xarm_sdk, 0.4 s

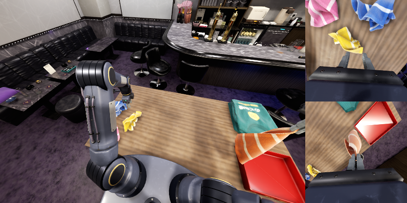R 341 -464 462, 0 0 -100, -64 -77 0, 4. L 491 319 193, 0 0 -100, 98 19 0, 40. Base. Camera 47 18 820, 63 16 -76, 25 -97 0
right.set_servo_cartesian([341.2, -463.6, 461.9, -180.0, -0.1, -39.8])
right.set_gripper_position(27)
left.set_servo_cartesian([491.4, 318.9, 192.8, -179.8, 0.1, 100.8])
left.set_gripper_position(309)
base.move(0.0, 0.0, 0.0)

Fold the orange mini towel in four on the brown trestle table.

right.set_servo_cartesian([361.7, -397.3, 462.1, -180.2, 0.1, -33.5])
right.set_gripper_position(47)
left.set_servo_cartesian([491.3, 319.0, 192.8, -179.8, 0.2, 100.8])
